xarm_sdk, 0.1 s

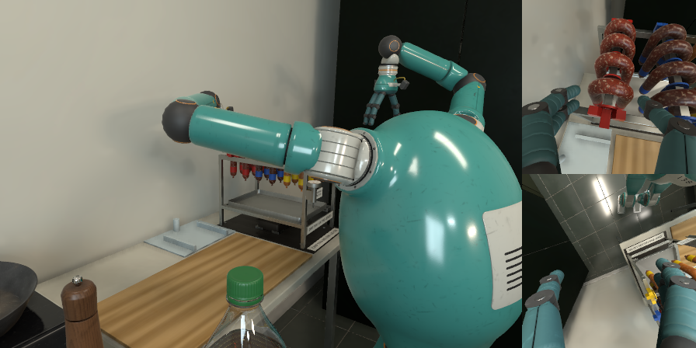R 330 -278 402, 0 0 -100, 0 100 0, 126, tips 0 -75 146, 12 74 147, -12 74 147. L 612 135 297, 37 -63 -68, -87 -48 -3, 82, tips 0 50 145, 12 -48 147, -12 -51 147. Base. Camera -475 757 504, 81 -54 -23, -55 -83 1
right.set_servo_cartesian([329.7, -278.4, 402.4, 179.9, 0.1, 179.9])
right.set_gripper_position(850)
right.move_thumb(0.0, -74.9, 145.6)
right.move_index(11.5, 73.7, 146.7)
right.move_middle(-11.5, 73.7, 146.7)
left.set_servo_cartesian([611.9, 134.7, 297.0, -177.6, -47.0, -62.8])
left.set_gripper_position(556)
left.move_thumb(0.0, 50.0, 145.4)
left.move_index(11.5, -48.0, 146.7)
left.move_middle(-11.5, -51.0, 146.7)
base.move(0.0, 0.0, 0.0)

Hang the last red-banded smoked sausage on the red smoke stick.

right.set_servo_cartesian([329.3, -278.7, 402.3, 179.9, 0.1, 179.9])
right.move_index(11.5, 73.6, 146.8)
left.set_servo_cartesian([601.0, 156.1, 329.0, -177.7, -47.1, -62.7])
left.set_gripper_position(551)
left.move_thumb(0.0, 50.1, 145.5)
left.move_index(11.5, -48.4, 146.7)
left.move_middle(-11.5, -49.0, 146.7)
